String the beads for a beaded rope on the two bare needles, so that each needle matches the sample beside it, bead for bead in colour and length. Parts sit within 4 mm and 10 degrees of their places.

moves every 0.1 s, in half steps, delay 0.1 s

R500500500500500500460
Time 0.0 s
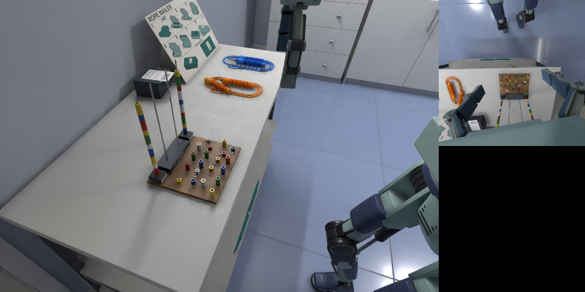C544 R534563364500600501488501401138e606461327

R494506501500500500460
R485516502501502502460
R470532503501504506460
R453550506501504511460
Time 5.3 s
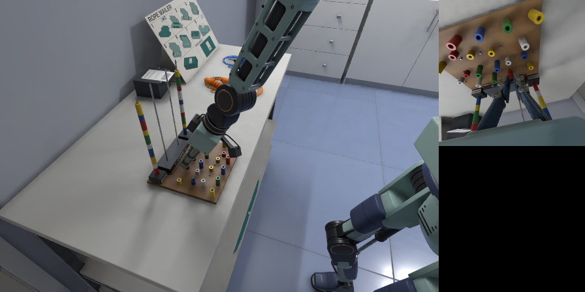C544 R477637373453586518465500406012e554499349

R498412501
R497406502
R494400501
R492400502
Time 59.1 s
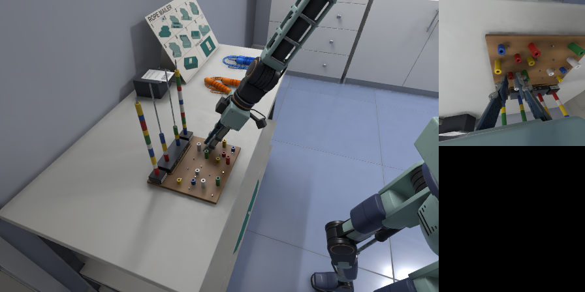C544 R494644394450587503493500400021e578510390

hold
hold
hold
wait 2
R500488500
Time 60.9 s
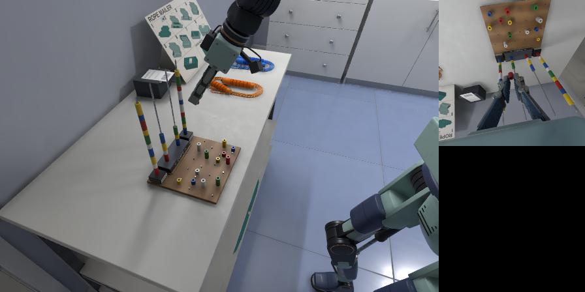C544 R485592393451586512475500403012e575476342

R474408499500514500500
R469422501500512500500
R462442505500508500500
R452468508500506500500
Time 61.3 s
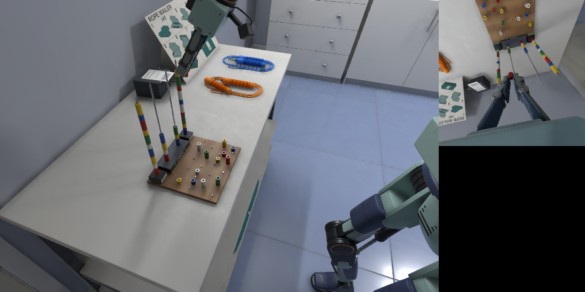C544 R479573393452586517467500406012e575474333

R450490512
R458504512
R473508508
R488504502
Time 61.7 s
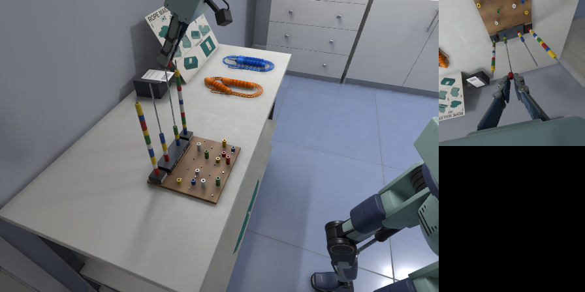C544 R470570395453586518465500406012e569479334

hold
hold
hold
R500506500
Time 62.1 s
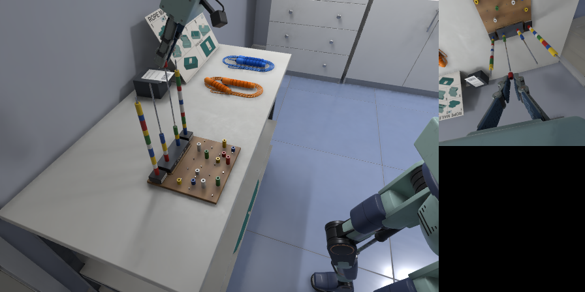C544 R469571395452586518465500406012e568480334

R500512500
R500516500
R500518500
R500528500
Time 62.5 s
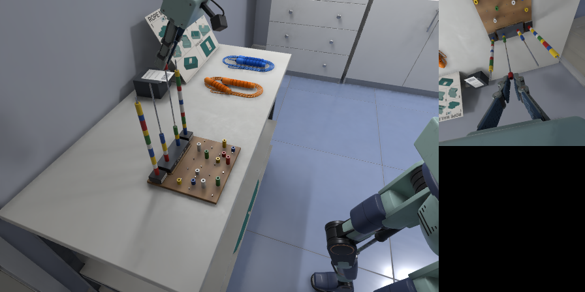C544 R469573395452586518465500406012e567480334

R500544500
R500566500
R500580500e473526513
R500592500
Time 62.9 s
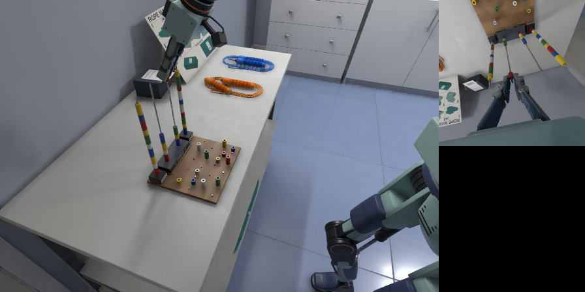C544 R468585395452586518465500406012e563485337

R500596500
R501594502
R502590499
R502578499
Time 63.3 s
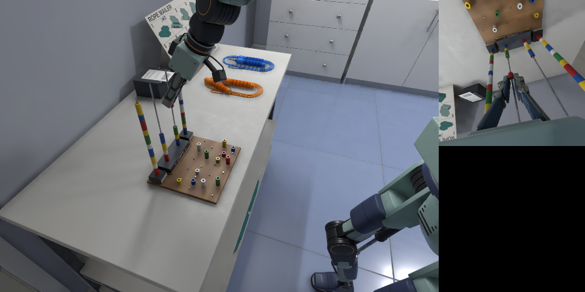C544 R468606395452586518465500406012e557493344

R500560500
R500538500
R500524500500500500511
hold
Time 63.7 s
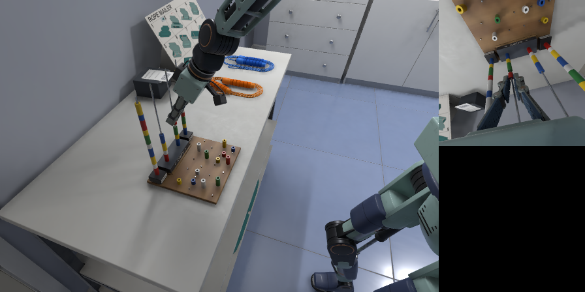C544 R468617395452586518465500406012e555497348

hold
R500500500
R500500500
hold
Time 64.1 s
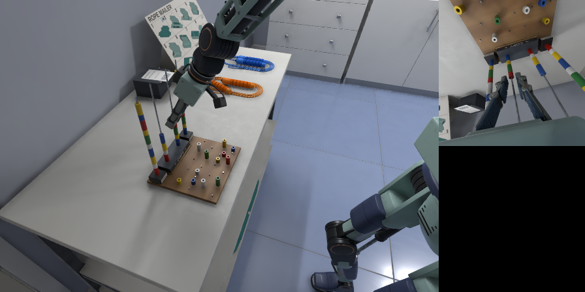C544 R468619395452586518465500406023e555498348

hold
R509500495
R520502491
R536506487
R550512483
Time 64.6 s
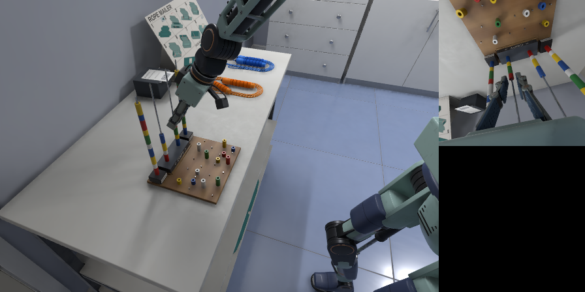C544 R472619394452586518465500406023e558495350

R555528488
R553544493499500498500
R541550500
R531548503
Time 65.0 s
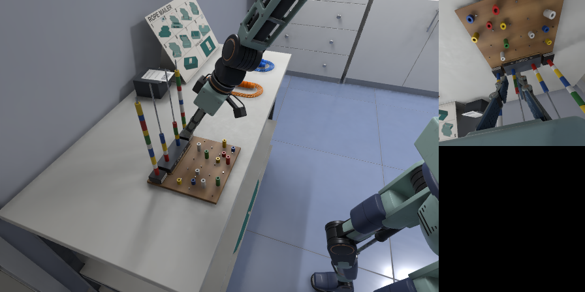C544 R483626392453586518465500406023e564495362

R521534504
R514522504
R507512501
hold
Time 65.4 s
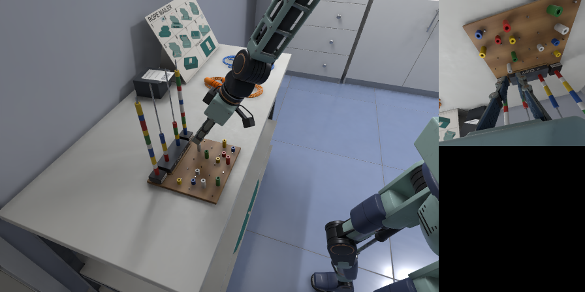C544 R487633393453586518465500406023e566499369

hold
R497508502
R495520503
R492530502
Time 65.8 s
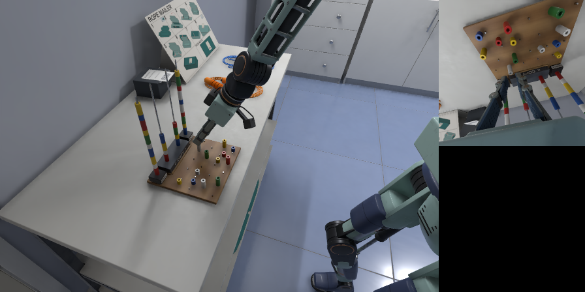C544 R487635393453586518465500406023e565500370

R490532503
R493524504
R497516502
hold
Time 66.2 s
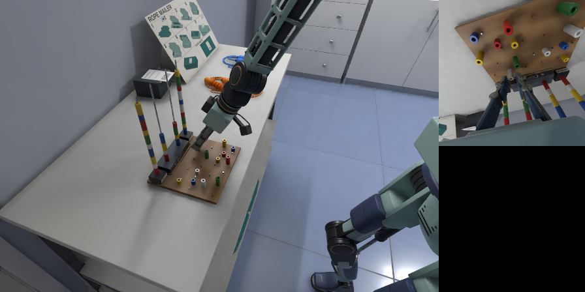C544 R485641393453587518465500406023e563505372

hold
R500500500
R500500500500500500487
hold
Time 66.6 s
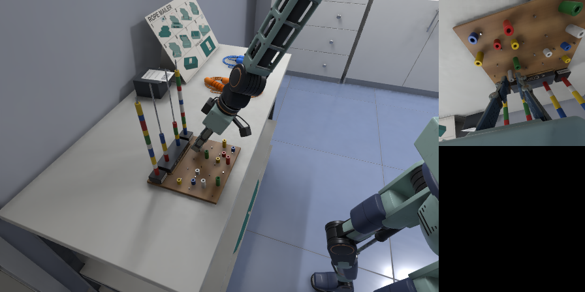C544 R485641393453587518465500406023e563506373

hold
hold
hold
hold
R500500500500500500497
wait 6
R500488500
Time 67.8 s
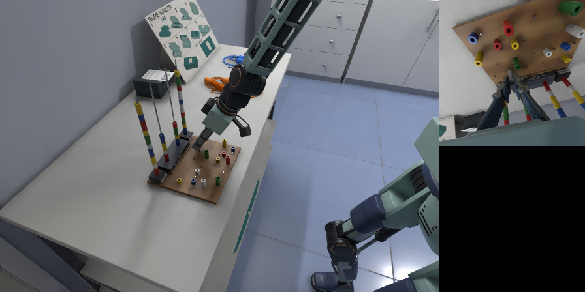C544 R485641393453587518465500406012e563506372

R500472500
R500450500
R499432498
R496412497
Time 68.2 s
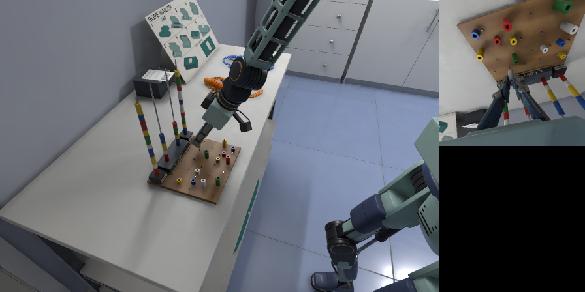C544 R485633393453586518465500406012e564497366

R496404497
R492400498
R492402498e507450409
R490402499e510458416
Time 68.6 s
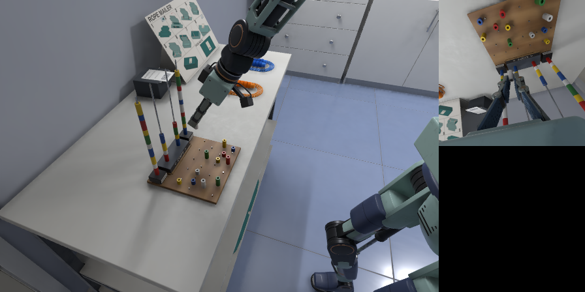C544 R484612393453586517465500406012e567484349

R489402497
R490402499
R490402499
R490406499
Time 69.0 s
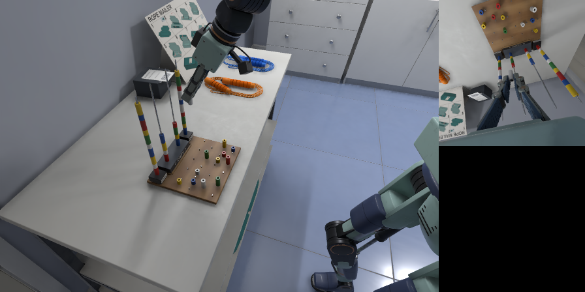C544 R482589392453586517465500406012e572477336

R487406501
R480424502
R471442505
R459468509
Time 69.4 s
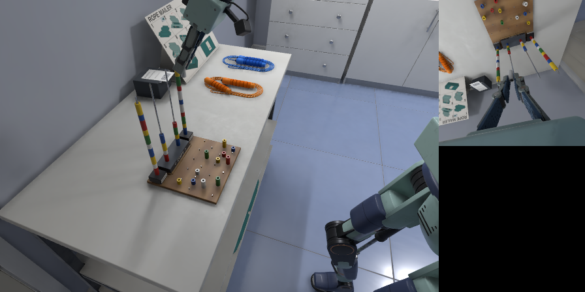C544 R478571392453586518465500406012e575474332

R453488515
R459502513
R473506508
R489504504
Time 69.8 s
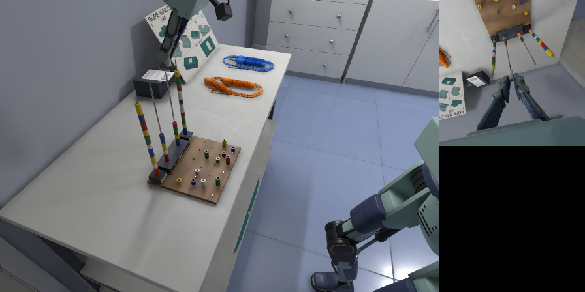C544 R470568395454587518464500407012e569479334

R497502502
hold
hold
R499506498
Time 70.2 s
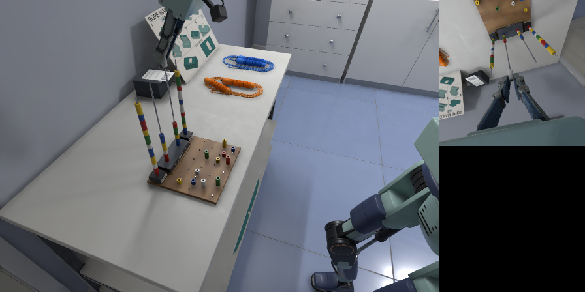C544 R469569395453587518464500407012e568479334

R500514500
R500520500
R500522500
R500538500
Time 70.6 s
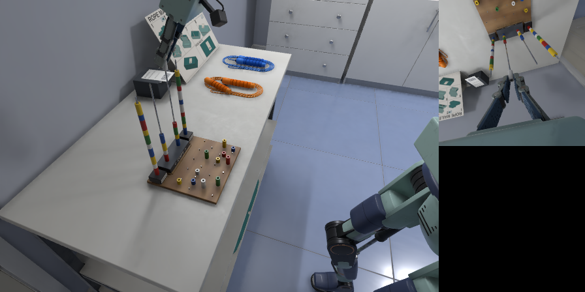C544 R469571395453586518464500407012e568480334

R500556500
R500580500
R501596502e470530517
R500606500
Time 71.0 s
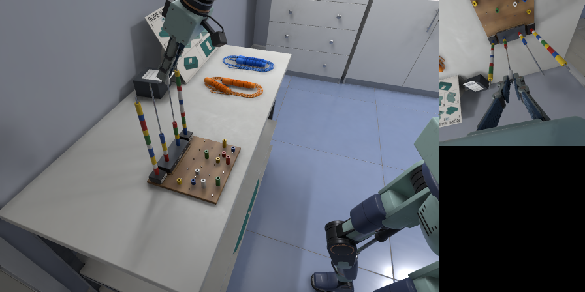C544 R469586395453587518465500406012e563485337

R500602500
R500586500
R502568499
R502548499
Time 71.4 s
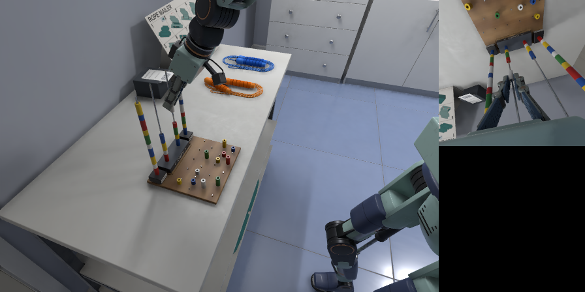C544 R468605395453587518465500406012e558491342

R500528500500500500511
R500512500
hold
hold
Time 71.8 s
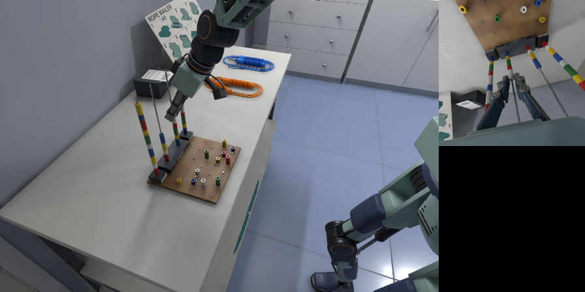C544 R468613395453587518465500406020e556495345

hold
hold
R513500495
R530504488
R556510482501506502500
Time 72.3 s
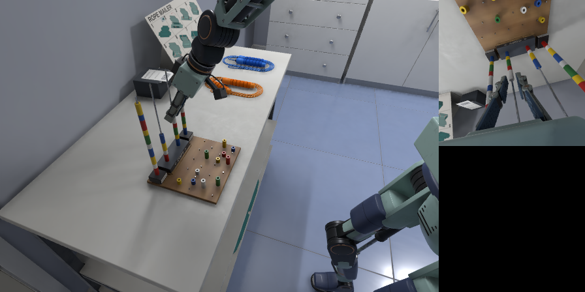C544 R471613394453587518465500406023e558492346

R578518479500512500500
R593532482500520500500
R595546490499528498500
R597554496499532498500
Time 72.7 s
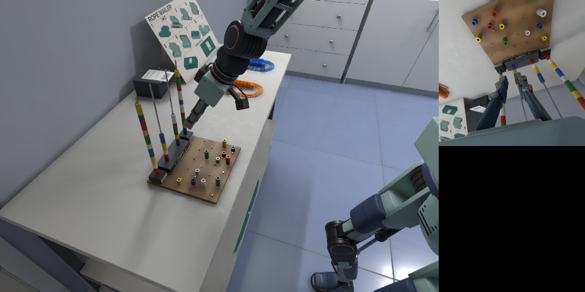C544 R485617391454586522456500410023e565487350

R595554497499534498500
R590552500499530498500e515514547
R575544499499522498500e512518546
R555532499499514498500
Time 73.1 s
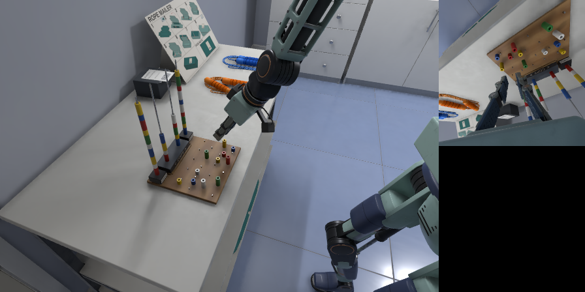C544 R508630390462586533434500425023e570489363

R531518499
R513510499500502500500
hold
hold
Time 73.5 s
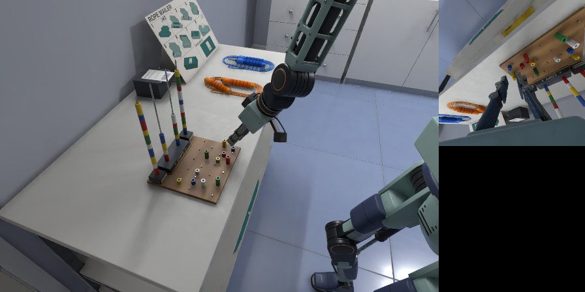C544 R514633390463586535431500428023e570491366

hold
R497512502
R496526505
R493538508
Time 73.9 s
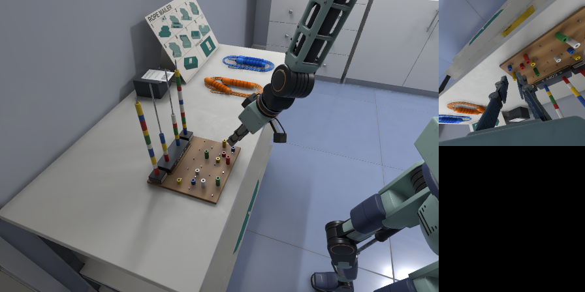C544 R514635390464586535431500428023e569493367

R491542509
R492532507
R496520505
R499508503
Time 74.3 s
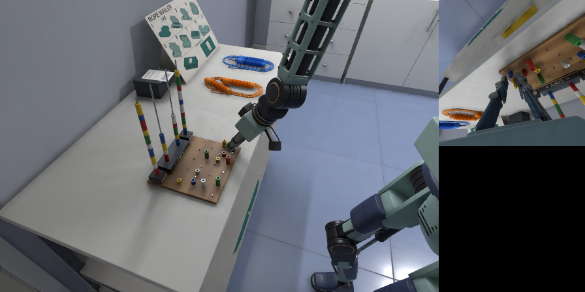C544 R512643392464586535431500428023e566499371

hold
hold
R499500498500500500486
hold
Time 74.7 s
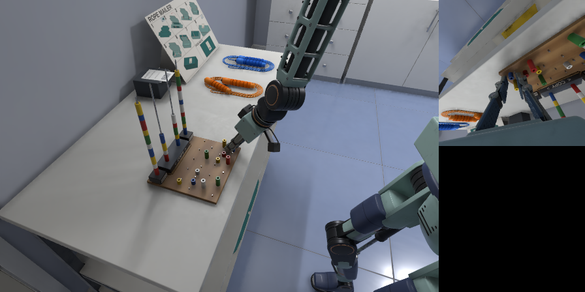C544 R512643392463586535431500428023e566500371

R500500500
hold
hold
hold
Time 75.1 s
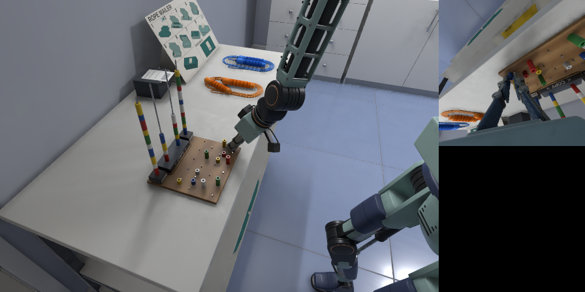C544 R512643392463586535431500428012e566500371

R500486500
R500468500
R497444499
R493424499499498498500
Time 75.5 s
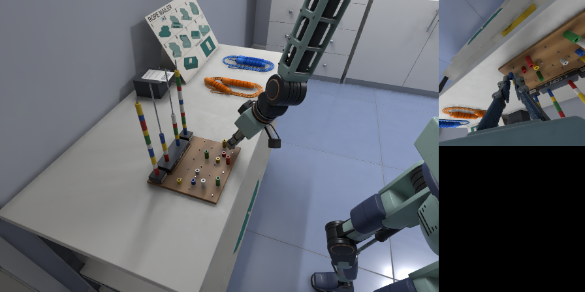C544 R512636392463586535431500428012e568494367

R482410501499492498500
R469404501500488500500
R460408502502486499500
R453412501502486499500
